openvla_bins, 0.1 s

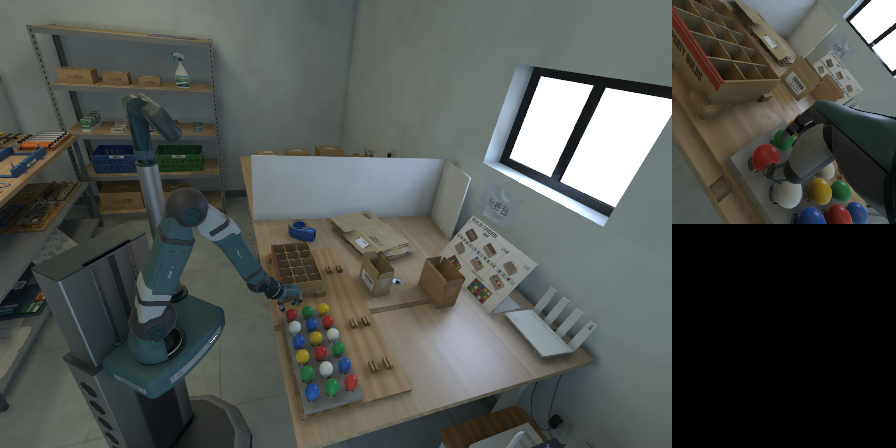R -168 315 1223, 0 84 54, 80 -32 50, 30, tips 15 16 124, 15 78 125, 6 44 75. Base. Camera 1761, 10 -86 -51

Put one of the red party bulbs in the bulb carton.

128 130 129 128 128 128 80 128 128 128 128 128 128 128 128 128 128 128 128
